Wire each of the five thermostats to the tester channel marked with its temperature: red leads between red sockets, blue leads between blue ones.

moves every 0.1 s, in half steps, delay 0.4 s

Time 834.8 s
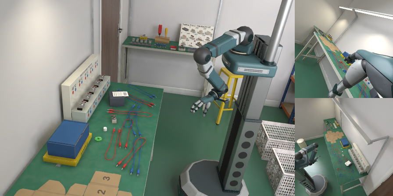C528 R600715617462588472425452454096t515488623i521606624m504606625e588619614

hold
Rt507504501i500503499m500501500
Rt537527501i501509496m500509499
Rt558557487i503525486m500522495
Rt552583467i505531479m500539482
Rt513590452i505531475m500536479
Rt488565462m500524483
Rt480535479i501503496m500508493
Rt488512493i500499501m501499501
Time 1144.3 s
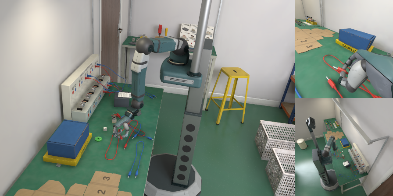C528 R480741574511585449402501480000t517534606i519554609m507544563e506609613

R487362525495536470500
R476370541494542468500
R460390569494552468500
R446414592494560468500
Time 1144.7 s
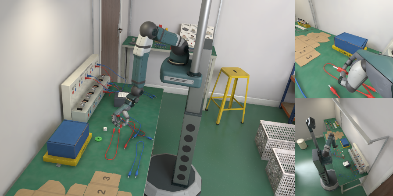C528 R480719575516582445401514493000t517535607i519554609m507545562e511587620

R435444611494566468500
R428470620493570469500
R425504622494570471500
R426534619493570474500
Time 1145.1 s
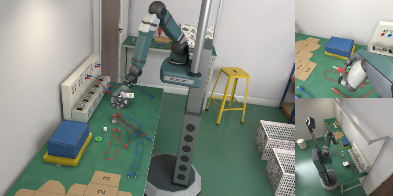C528 R475693583515576437408535520000t517535607i519555609m507545562e521563636

R429566610493568474500
R433590598494564475500
R444610584494558478500
R457624571495554480500
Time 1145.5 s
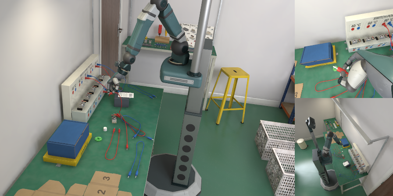C528 R462685605499571430436554555000t517535607i519555609m507545562e521557649

R476634552496546482500
R488638538497540483500
R494628525498532485500
R492612517498524489500
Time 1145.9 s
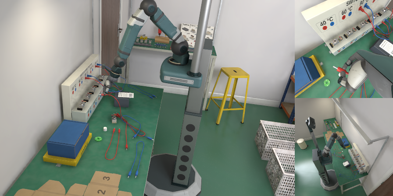C528 R448701623479569431476565572000t517535607i519555609m507545562e505568652

R482588513499516494500
R474570511499510498500
R472552508500506500500
R477540505
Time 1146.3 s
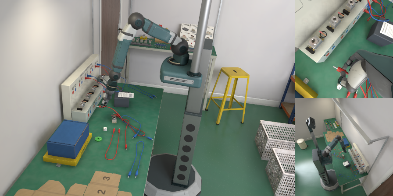C528 R444728631469571437506568573000t517535607i519555609m507545562e490589651

R486522504
hold
R498498501500500500500
hold
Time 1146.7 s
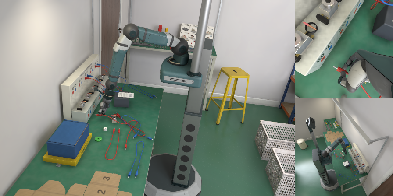C528 R440744633466571439514568572000t517535607i519555609m507545562e485604651

hold
R492500503498504504500
R485500502497508507500
R480500503496510509500
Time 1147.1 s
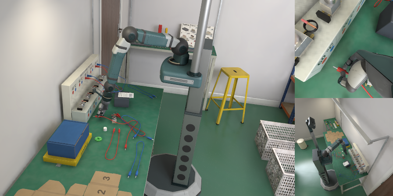C528 R438747633466571439514568572000t517535607i519555609m507545562e484607651

R479498504495508510500
R479498504496508509500
R479500504495508508500
R480500503497506507500
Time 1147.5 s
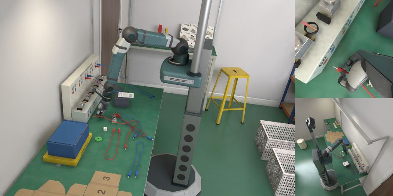C528 R436747634462570439514569571000t517535607i519555609m507545562e483607651

R480500503
R480498503500502500500i507472475
R483500503
hold
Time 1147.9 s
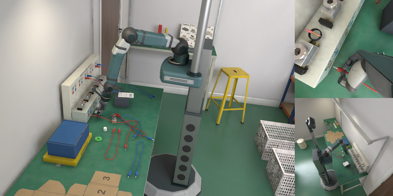C528 R432746634455566440514572568000t517535607i519555609m507545562e483609652

R494500501
hold
hold
Rt502514492i503483489
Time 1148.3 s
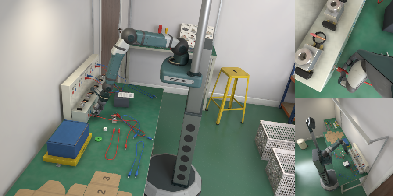C528 R428746635453565440515573567000t517535607i519555610m507545562e483610653

Rt500500499i500499500
Rt500498500i500502500
Rt500495501i499504500
Rt500492500i499510498m500499503
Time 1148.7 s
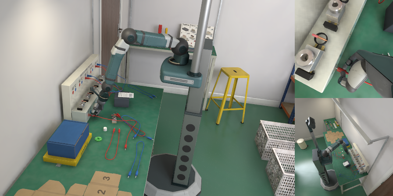C528 R428746635453565440514573567000t517535607i519555610m507545562e482610653

Rt501492500i499510497m500499506
R500500500t501499499i499506498m500500507
Rt501503499i500501499m500500506
R510502496501498502500i500498500m500500506
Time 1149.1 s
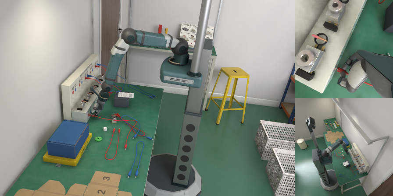C528 R427746635453565440514573567003t516533607i519557610m507545562e482610653

R524504490500494504500
R529504489500492504500t500501500m500499503
R517502494
hold
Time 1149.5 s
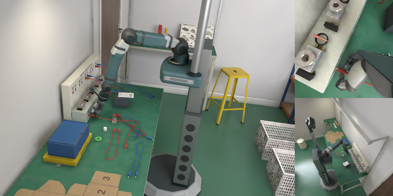C528 R427746635453565440514573567012t517528606i517565608m507544569e482610653

hold
R499500498t500504500i500495500
hold
hold
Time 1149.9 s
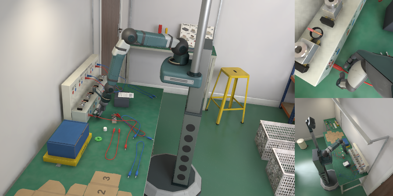C528 R432747633454564438510573568008t517530606i518564608m507543574e483610652

Rt500502500i500495500
Rt500502500i500495500
hold
Rt500502500i500495500
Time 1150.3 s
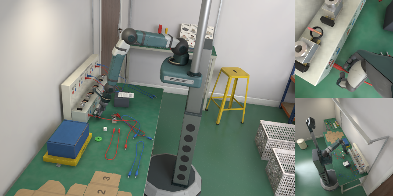C528 R431747633454564438510573568004t517533606i518561608m507543574e483610652

Rt500503500i500495500
R493500500t500501500i500500499
R482500502t501504498i501495497
R473498502500502500500t502512493i503488492m500500497
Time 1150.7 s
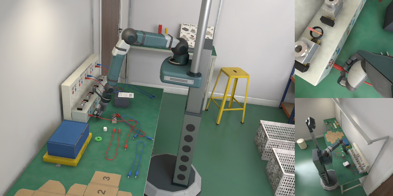C528 R431747633454564438510573568000t517535606i519556608m507543574e483610652

R469498503t503517489i504482488
R469496500m500500497
Rm500500497
Ri503484490m500500497
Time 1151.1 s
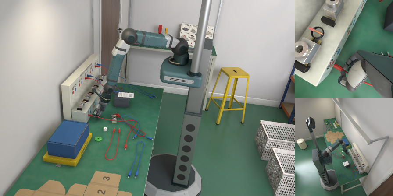C528 R431747633454564438510573568000t517536606i519554608m507543574e483610652

Rt503516491m500500497
R483496499m500500497
R487496498
R493498497m500500497
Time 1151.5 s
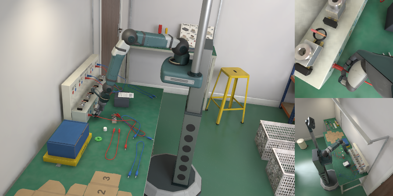C528 R429747633454564439512573568000t517538605i519553607m507543570e483611652

R498498497
R500498496
Rt503517490i503484489m500501498
hold
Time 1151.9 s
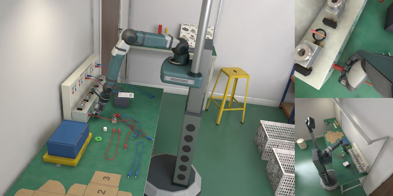C528 R429747634453564439512573568000t517538606i519553607m507543567e482611652

hold
Rt502516490
Rt501508495i501493494m500500503
Rt500497499i499506499m499500506
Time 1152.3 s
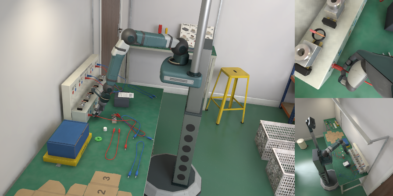C528 R429747633453564439511573568000t517538606i519552608m507544564e482611652

Rt500490501i498513500m499499509
Rt500488502i498514501
Rt500490502i498512501m500500505
Rt500496500i499504500
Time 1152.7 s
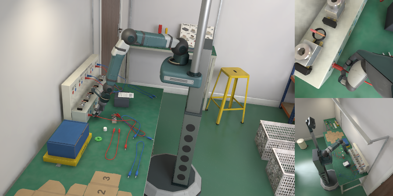C528 R429747633453564439511573568000t517538606i519553608m507544563e483610652

Rm500500502
Rt500501500i500498500
R504500500t500501500
R507500500
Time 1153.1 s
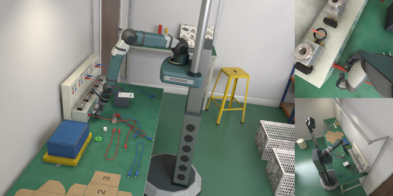C528 R429747633453564439511573568013t517527607i517567608m506543572e483610652

R506500499
hold
hold
R511490510t500501500i500499500
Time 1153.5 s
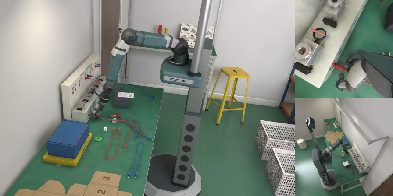C528 R430747633453564439511573568013t517527607i517567608m506543574e483610652

R520476518500502500500t500502499i500498499
R525458517t500499500i500499500
R529444508500498500500t499500500
R537432491502486503500t500499500
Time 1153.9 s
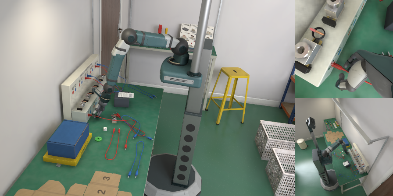C528 R430747633453564439511573568013t517527606i517567608m506543574e483610652

R548430475505474509500
R561450450508454516500
R569478429511438521500
R570498419516428526500
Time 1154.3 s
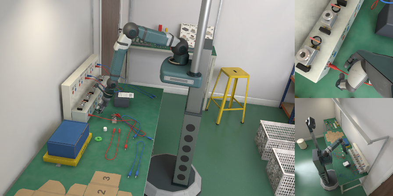C528 R436738636453564439510573568012t517528606i517566608m506543574e485602653

R567502418517426527500
R565504422516428530500
R563506423516430530500
R561508424517430532500
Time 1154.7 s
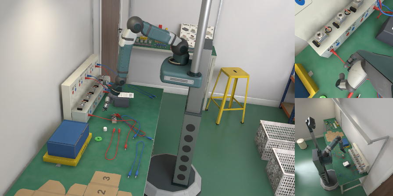C528 R449729625469564429477567570012t517528606i517566608m506543574e490591648

R560508423518430533500
R562508422517432534500
R566510421517432534500
R569512417516432537500
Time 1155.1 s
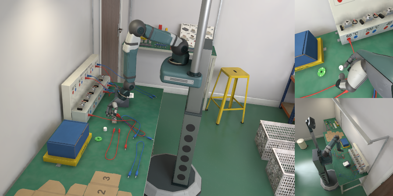C528 R462731610493569428432549554012t517528606i517566608m506543574e494594638

R571516416516434537500
R568522420514440534500
R562530429511450529500
R542544453504468518500
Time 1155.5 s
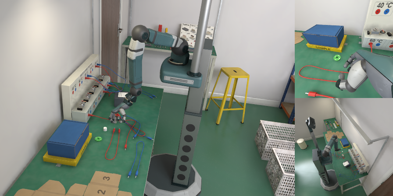C528 R475733595508578438405524518012t517528606i517566608m506543574e499598626

R520552478
R506540494
R500516500500500500500
hold
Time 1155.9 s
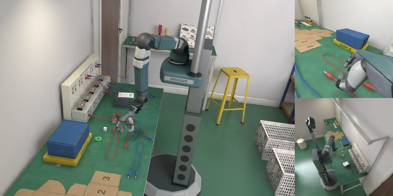C528 R488738580512586450402502480012t517528606i517566608m506543574e506605614

R501498502
hold
hold
R499514484500498500500
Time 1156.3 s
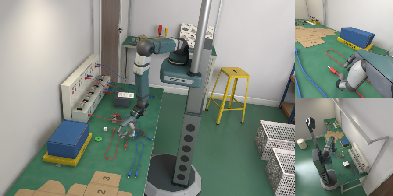C528 R489745579512586450403500477012t517528606i517566608m506543574e507613611

R498530466500494500500
R499538456500494500500
R499538461500494500500
R500536474
R499532487
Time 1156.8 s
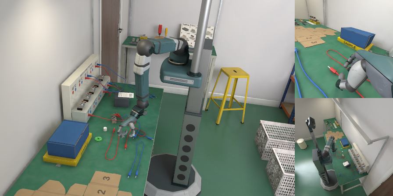C528 R489745578512586450403500476012t517528606i517566608m506543574e507614611

R500520496
hold
Rt500501501
hold
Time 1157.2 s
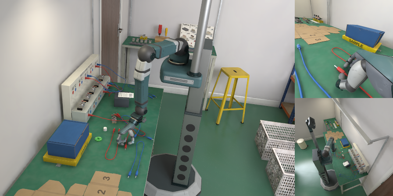C528 R489753570514586451404500473012t517528606i517566608m506543574e509622608

Rt500505501i501496501
hold
Ri500495500
Rt499503500i500495500
Ri500495500
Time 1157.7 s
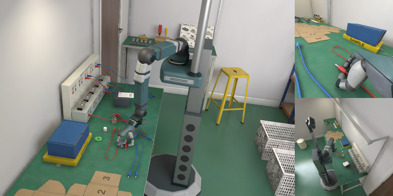C528 R489755569514586450404500472012t518528606i518566607m506543574e509624608

Rt499502500i500495500
Rt499503500i500495500
Rt499501499i500498499
Rt500507496i501493496m500500497
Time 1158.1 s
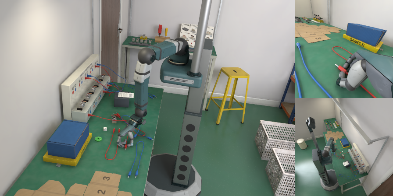C528 R489755569514586450404500472005t518532607i518561608m506543574e509624608

Rt501512492i503488492
Rt502513493i503487492m500500497
R503496501500500500500t502514494i502486493m500500497
R503488501i499486492m500500497
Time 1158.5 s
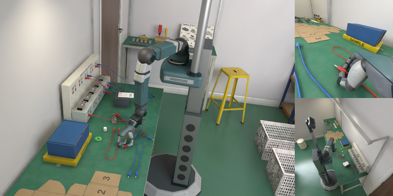C528 R489755569514586450404500472003t518533606i518558608m506543574e509624608

R500480500t501512495i502488493m500500497
R500474500t501508496i502492495m500500497
R500470500t501505497i500494496m500500497
R501472502m500500497
